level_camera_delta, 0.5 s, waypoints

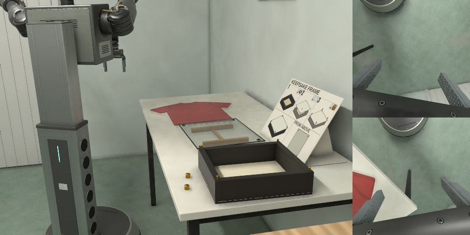R -382 384 2259, 0 100 0, -96 0 28, 110. L -803 393 2357, 0 100 0, -96 0 28, 110. Base. Camera 639, -1 29 96, 100 4 0

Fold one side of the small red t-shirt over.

R501501501500500500500 L502500502500500500500 B575490341
